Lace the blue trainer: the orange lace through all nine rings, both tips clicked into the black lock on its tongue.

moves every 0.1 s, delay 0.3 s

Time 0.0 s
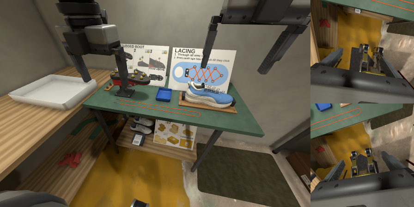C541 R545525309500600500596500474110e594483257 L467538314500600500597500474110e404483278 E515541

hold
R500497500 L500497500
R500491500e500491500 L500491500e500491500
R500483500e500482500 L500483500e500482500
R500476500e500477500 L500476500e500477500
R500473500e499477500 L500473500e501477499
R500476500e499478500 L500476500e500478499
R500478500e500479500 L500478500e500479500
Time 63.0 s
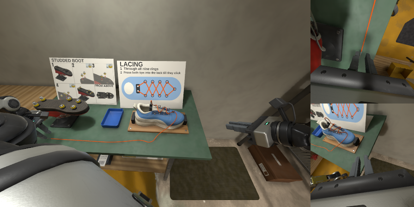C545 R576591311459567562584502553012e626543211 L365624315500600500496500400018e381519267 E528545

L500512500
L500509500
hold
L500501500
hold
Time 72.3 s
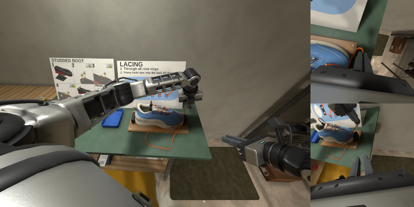C545 R567598303470567568594511531012e624551209 L549612356520597513598481493004e470560324 E528545

R466498528499507502500 L480498507495500508500
R465498528499506502500 L480498507495499508500
R465498528499506502500 L480498507495499508500
R466498528499507502500 L480497507495499508500
R466498528499507502500e468509539 L480497507495500508500
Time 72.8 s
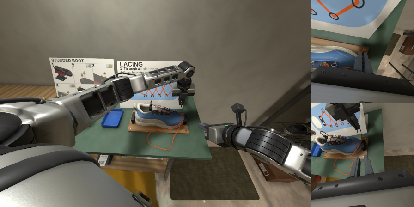C545 R548597318476567570597515519012e614561233 L537611361506600503600494495004e471557326 E528545

R467499527499506502500e468506535 L481498505495500508500
R469502526500506502500e468506530 L482499503496499508500
R477507522500505502500 L486501499496499507500
R485513519500504501500 L490503495496500506500
R490516517499504501500 L492504492497500506500
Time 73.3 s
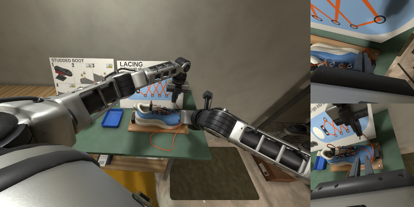C545 R530597333482568571598519507012e597567253 L527609364492599494600508496004e473554326 E528545

R490516516499504501500 L492505491497500506500
R491515515500504501500 L492505491496499505500
R492515514500503501500 L493504492496499505500
R495510509500502501500 L496502495
hold
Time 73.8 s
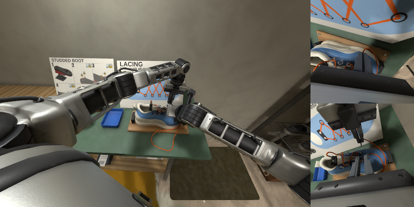C545 R522604343487568572598521498012e586570259 L522611361481597488598519496004e474554326 E528545

hold
hold
hold
hold
hold
hold
